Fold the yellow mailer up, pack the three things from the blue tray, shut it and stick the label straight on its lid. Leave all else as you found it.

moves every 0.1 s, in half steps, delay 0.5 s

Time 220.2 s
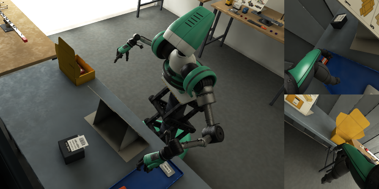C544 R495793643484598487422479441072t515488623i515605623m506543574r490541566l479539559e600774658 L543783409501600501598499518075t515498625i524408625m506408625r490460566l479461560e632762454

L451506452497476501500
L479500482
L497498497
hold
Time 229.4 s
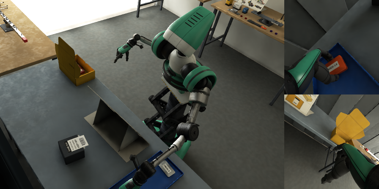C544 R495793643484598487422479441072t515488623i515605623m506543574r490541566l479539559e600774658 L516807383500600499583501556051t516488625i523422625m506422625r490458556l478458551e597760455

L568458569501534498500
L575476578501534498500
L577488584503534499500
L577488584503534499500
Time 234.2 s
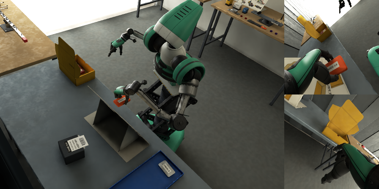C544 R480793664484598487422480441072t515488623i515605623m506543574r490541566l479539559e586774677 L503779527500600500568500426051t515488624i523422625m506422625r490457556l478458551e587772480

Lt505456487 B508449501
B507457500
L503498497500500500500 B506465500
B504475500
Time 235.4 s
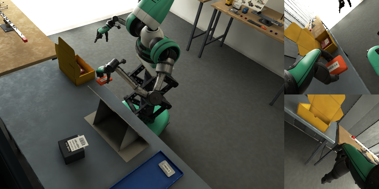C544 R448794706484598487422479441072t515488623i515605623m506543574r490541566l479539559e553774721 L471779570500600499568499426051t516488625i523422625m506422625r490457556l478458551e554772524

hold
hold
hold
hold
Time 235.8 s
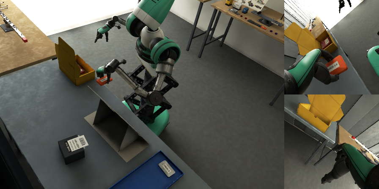C544 R448794706484598487422479441072t515488623i515605623m506543574r490541566l479539559e553774721 L471779569500600499568500426051t516488625i523422625m506422625r490457556l478458551e554772524

hold
hold
hold
hold
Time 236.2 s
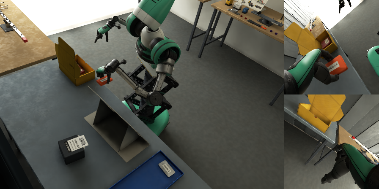C544 R449793705484598487422479441072t515488623i515605623m506543574r490541566l479539559e553774721 L472779569500600499568500426051t516488625i523422625m506422625r490457556l478458551e554772524

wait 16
L464500528t503456487m500522493
L430500557
L409498574
L407498573
L410498572
L412498571
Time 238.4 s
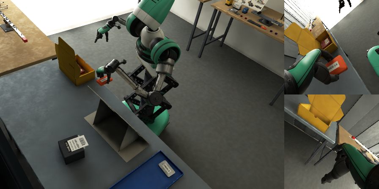C544 R449793705484598487422479441072t515488623i515605623m506543574r490541566l479539559e553774721 L471779569500600499568500426051t516489625i523422625m506422625r490457556l478458551e554772524

L412498573501500503500
L411498575e426458549
L413498575e430452550
L413498574501498503500e434454561
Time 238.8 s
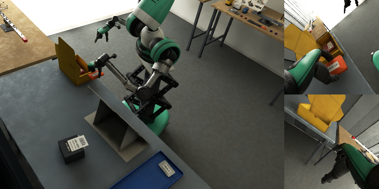C544 R448793706484598487422480441072t515488623i515605623m506543574r490541566l479539559e553774721 L453779584501600499567499426051t515489624i524422625m507422625r490457556l478458551e537771532

L416502579e437450569
L418508578e442436562
L430532566e455438553
L444562548e470456544
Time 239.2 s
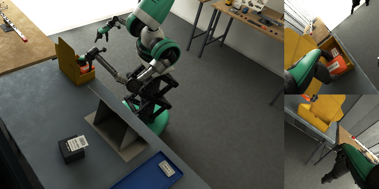C544 R448793706484598487422480441072t515488623i515605623m506543574r490541566l479539559e553774721 L435778599501600499567499426051t515489624i524422625m507422625r490457556l478458551e520765544

L467588525e488484528
L488600508e498504510
L498582499e503506499
L501552498e502502496
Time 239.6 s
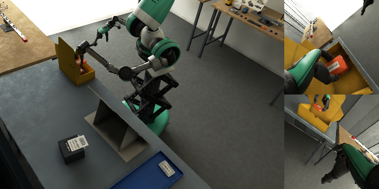C544 R448793706484598487422480441072t515488623i515605623m506543574r490541566l479539559e553774721 L419780615501600500567499426051t515489624i524422625m507422625r490457556l478458551e507753557

L499522497e502500496
Le501500498
L501506498
hold
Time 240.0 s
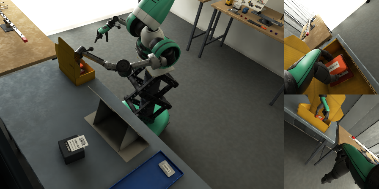C544 R448793706484598487422480441072t515488623i515605623m506543574r490541566l479539559e553774721 L413798620501600499567499426051t515489624i524422625m507422625r490457556l478458551e503748564

hold
hold
hold
hold
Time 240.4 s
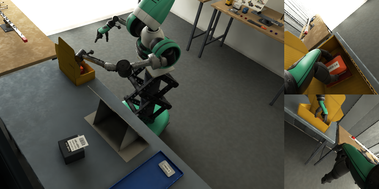C544 R449793706484598487422479441072t515488623i515605623m506543574r490541566l479539559e553775721 L413801620500600500567500426051t515489624i524422625m507422625r490457556l478458551e503748563

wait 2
Lt504461491i498520496m498519495
Lt501483498i499508499m499508498
Lt500501500i500499500m501500500
Lt500501500m501499500
Lt500501500i500498500m501498500
Lt500501500i500498500m500498500
Lt500504499i500496500m500496500
Lt500508499i500491500m499489500r500502504l500501501
Lm499487500r500501504l501502505
Lt500502500i500492500m498488500r500500505l500502504
L500500500t500498501m499492500r500501505l501502506
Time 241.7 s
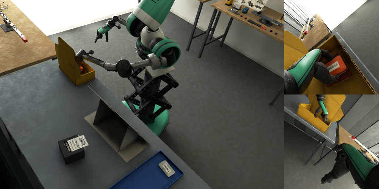C544 R449793706484598487422479441072t515488623i515605623m506543574r490541566l479539559e553775721 L413802620500600500567500426057t515492624i524420625m508420625r490457556l478458551e503748563

L500468500t500497501i500497500r500501505e496476489
L500426500i500501500r500501503l501500504e491442476
L505398493t500498500i500503500m500505501r500500502l500500502e492420464
L515398487m500507501e500428459
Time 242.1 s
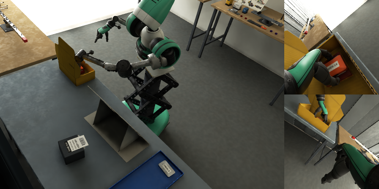C544 R449793705484598487422479441072t515488623i515605623m506543574r490541566l479539559e553775721 L413802620500600500567500426073t515499624i524412625m507410625r490459560l478460554e503748563

L536420468e518452434
L556450450e534474412
L548478455
L522492479503500499500
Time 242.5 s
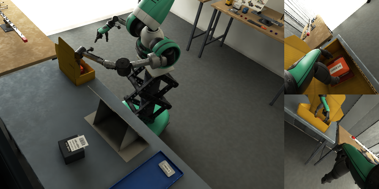C544 R448793706484598487422480441072t515488623i515605623m506543574r490541566l479539559e553775721 L413793620500600500567500426074t515496624i524409625m506404625r490460565l479461559e502743561

L503498497
hold
hold
hold
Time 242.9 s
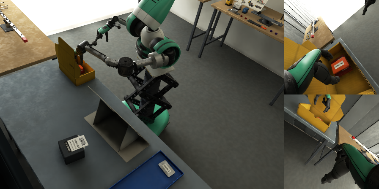C544 R448793706484598487422479441072t515488623i515605623m506543574r490541566l479539559e553774721 L421779612499600499567500426068t515494624i524411625m506411626r490459566l479461560e505732548

hold
hold
hold
hold
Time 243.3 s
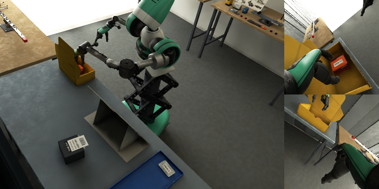C544 R448793706484598487422479441072t515488623i515605623m506543574r490541566l479539559e553774721 L422778611500600500567500426068t515494624i524411625m506411626r490459566l479461560e507732543

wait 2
L530500472t500503500i500497500m500498499
L561500446498500499500t500504500m500497499
L579498428
L581498428e571496417
L581500428e575496423
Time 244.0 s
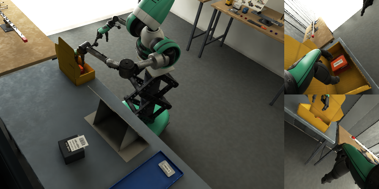C544 R448793706484598487422479441072t515488623i515605623m506543574r490541566l479539559e553774721 L422778611500600500567500426068t515494624i524411625m506411626r490459566l479461560e507732544

L582500431e580496430
L583500434
L583498434
L585500435
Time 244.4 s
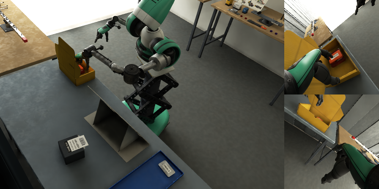C544 R448793705484598487422479441072t515488623i515605623m506543574r490541566l479539559e553774721 L434778600499600499567500426075t515498624i524409625m506408625r490459566l479461560e515732532

L586498433
L586500433
L579500438e598488471
L550500461e561490485
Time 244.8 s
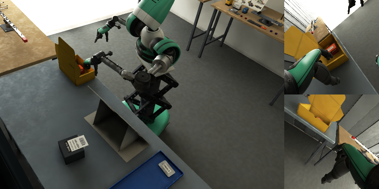C544 R448793706484598487422479441072t515488623i515605623m506543574r490541566l479539559e553774721 L450778586499600499567500426075t515498624i524409625m506408625r490459566l479461560e531732518

L521498483
hold
hold
hold
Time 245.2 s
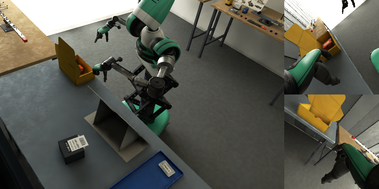C544 R449793705484598487422479441072t515488623i515605623m506543574r490541566l479539559e553774721 L469778571499600499567500426075t515498624i524409625m506408625r490459566l479461560e556731507

hold
hold
hold
hold
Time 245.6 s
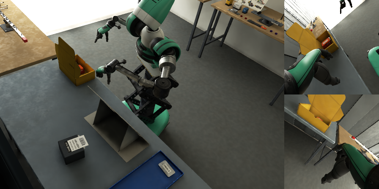C544 R448793706484598487422479441072t515488623i515605623m506543574r490541566l479539559e553774721 L471778569500600499567500426075t515498624i524409625m506408625r490459566l479461560e559731507

Le500512500
L500500500e498534504
Le499552506
L500500500e497560512
L502502501e496560514
Le495562517
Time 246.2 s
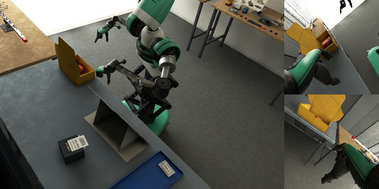C544 R448793706484598487422479441072t515488623i515605623m506543574r490541566l479539559e553774721 L471778569500600499567499426075t515498624i524409625m506408625r490459566l479461560e559731507

Le495564522
L499500502498502499500e490568528
Le487570534
L501502503e486572537
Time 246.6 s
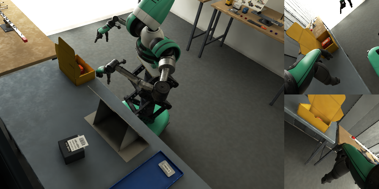C544 R449793705484598487422479441072t515488623i515605623m506543574r490541566l479539559e553774721 L471778569500600500567500426075t515498624i524409625m506408625r490459566l479461560e559743508

Le485572544
Le481572553
L499500502e478570560
Le477564564
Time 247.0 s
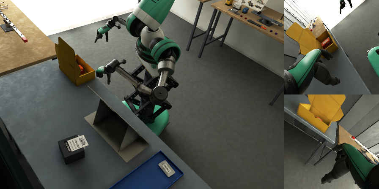C544 R448793705484598487422479441072t515488623i515605623m506543574r490541566l479539559e553774721 L471778569500600500567500426075t515498624i524409625m506408625r490459566l479461560e557757514

hold
Le492514518
hold
hold
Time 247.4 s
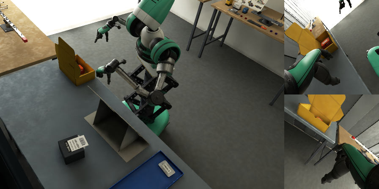C544 R448793705484598487422479441072t515488623i515605623m506543574r490541566l479539559e553774721 L471778569500600500567500426075t515498624i524409625m506408625r490459566l479461560e555768521

hold
hold
hold
hold
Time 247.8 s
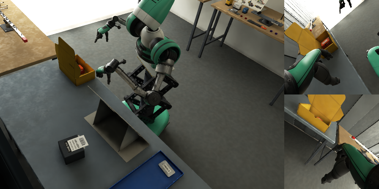C544 R448793706484598487422479441072t515488623i515605623m506543574r490541566l479539559e553774721 L471778569500600500568500426075t515498624i524409625m506408625r490459566l479461560e552776529

B499502500
B497509500
B494520499
B492531499
B489540499
B487546499
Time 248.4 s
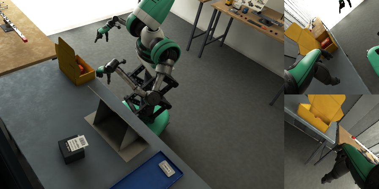C544 R448793706484598487422479441072t515488623i515605623m506543574r490541566l479539559e553774721 L471778569500600500568500426075t515498624i524409625m506408625r490459566l479461560e552777530

B486548499
B487546499
B489541499
B491533499
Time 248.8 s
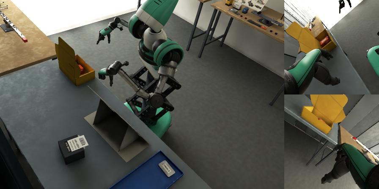C544 R455794699484598487422479441072t515488623i515605623m506543574r490541566l479539559e559774715 L478778563500600499567499426075t515498624i524409625m506408625r490459566l479461560e557776524

B493523499
B496512499
hold
hold
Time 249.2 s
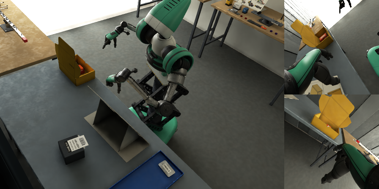C544 R469793684484598487422479441072t515488623i515605623m506543574r490541566l479539559e572774701 L491778548500600500567500426075t515498624i524409625m506408625r490459566l479461560e570777510

hold
hold
hold
hold
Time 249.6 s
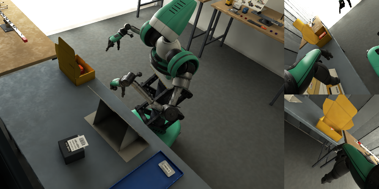C544 R475793678484598488422479442072t515488623i515605623m506543574r490541566l479539559e580774693 L497778541500600500567500426075t515498624i524409625m506408625r490459566l479461560e577777502

hold
hold
hold
hold
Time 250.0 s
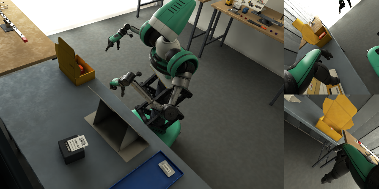C544 R475793678484598487421479442072t515488623i515605623m506543574r490541566l479539559e580774693 L497778542500600500567500426075t515498624i524409625m506408625r490459566l479461560e577777502

hold
hold
hold
L530498467500496500500
L559498434500492500500
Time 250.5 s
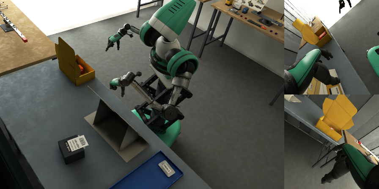C544 R475793679484598487421479442072t515488623i515605623m506543574r490541566l479539559e580774693 L497778542500600500567500426075t515498624i524409625m506408625r490459566l479461560e577777502

L576498415500488500500
L576498415500488500500e596490479
L573498416500490500500e595488487
L573500416498490499500e591488496
L573498416498490499500e586488503
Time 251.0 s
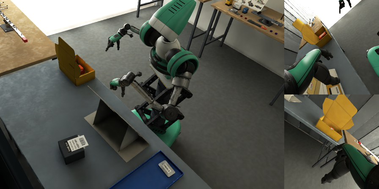C544 R475794679484598487421480442072t515488623i515605623m506543574r490541566l479539559e580774693 L498778540500600500568500426075t515498624i524409625m506408625r490459566l479461560e579776501

L573498416499490497500e574494510
L574498415501490498500
L574498415501488498500
L574498415498488499500
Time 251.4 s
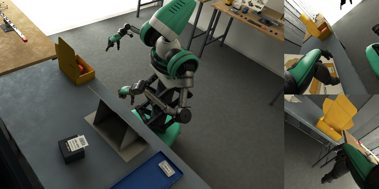C544 R475793679484598487421479442072t515488623i515605623m506543574r490541566l479539559e580774693 L514778523499600500574501432075t515498624i524409625m506408625r490459566l479461560e599775497

L574500415498490499500e555484513
L574500415499490497500e553476508
L572498414499488497500e553468503
L572498414498488499500e539478506
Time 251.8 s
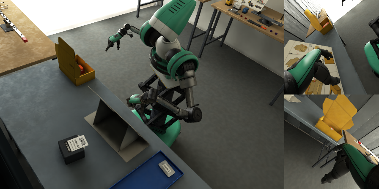C544 R475793679484598487421479442072t515488623i515605623m506543574r490541566l479539559e580774693 L529778505499600500579501438075t515498624i524409625m506408625r490459566l479461560e615774499

L572500414498490499500e536476503
L572500414500490500500e532472501
L572498414499488497500e528472497
L574498415499488497500e527466494
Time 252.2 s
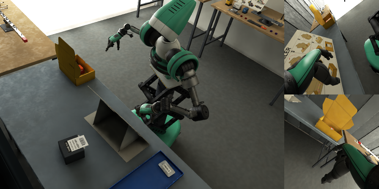C544 R475793679484598487421479442072t515488623i515605623m506543574r490541566l479539559e580774693 L544778488499600500583501445075t515498624i524409625m506408625r490459566l479461560e627772503

L572500414498486499500e521468492
L565500411498478499500
L555506413498468499500
L532510427500458500500
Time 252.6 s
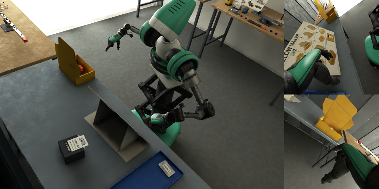C544 R475793679484598487421479442072t515488623i515605623m506543574r490541566l479539559e580774693 L561778468499600500588501453075t515498624i524409625m506408625r490459566l479461560e636765503

L510512443500450500500
L496512455498448499500
L492512459498448499500
L489514460498448499500
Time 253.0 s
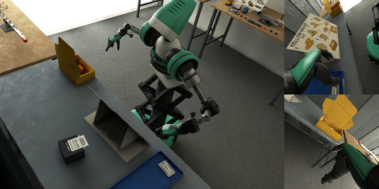C544 R475793679484598487421479442072t515488623i515605623m506543574r490541566l479539559e580774693 L575778451500600500593500464075t515498624i524409625m506408625r490459566l479461560e638761502

L489514460499446502500
L489514460499446502500
L490514463499448502500
L488514462498448499500
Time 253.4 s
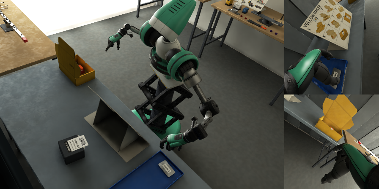C544 R475793679484598487421479442072t515488623i515605623m506543574r490541566l479539559e580774693 L578781440500600501600500493075t515498624i524409625m506408625r490459566l479461560e638762502

L489512465498452499500
L493508477497468501500
hold
L498500499
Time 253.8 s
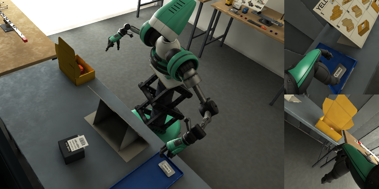C544 R475793679484598487421479442072t515488623i515605623m506543574r490541566l479539559e580774693 L576784432500600501595500530075t515498624i524409625m506408625r490459566l479461560e638764504

L499500502500500500500
hold
L500500500
hold
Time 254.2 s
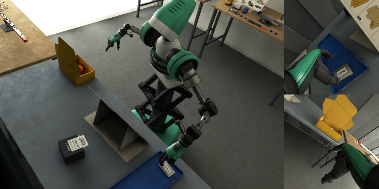C544 R475793679484598487421479442072t515488623i515605623m506543574r490541566l479539559e580774693 L574786425500600500582500558075t515498624i524409625m506408625r490459566l479461560e637764503

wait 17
Lt500501500i500497499
Lt500510499i499487497m500493499r500501505l500500501
Lt497523495i498475491m500482496r498491529l501500515
Lt498531487i498470486m499472490r495457547l497479540
Lt502527483i498479488m498473487r494420534l490439539
Lt502515487i499486490r496421507l490417506
